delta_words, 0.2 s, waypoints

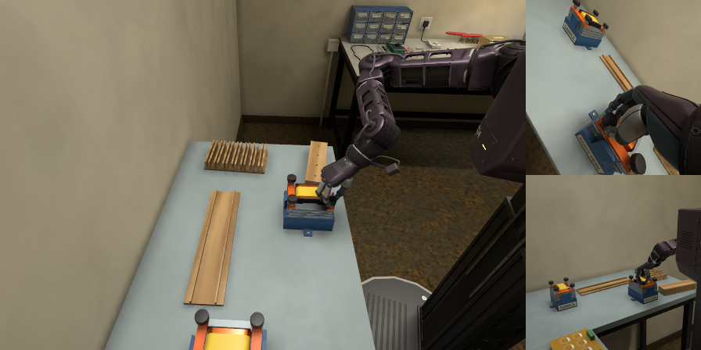R 182 547 533, -1 100 0, -96 -1 -29, 15, tips 9 27 103, 22 55 105, 4 54 104, -9 36 47, -18 36 43. Base. Camera 662, 0 66 75, 100 -1 0

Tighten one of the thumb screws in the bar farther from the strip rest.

R left 1 up 1 near 1 tipaway 0 close 14t503505499i499497499m500497499r500500500l500500500
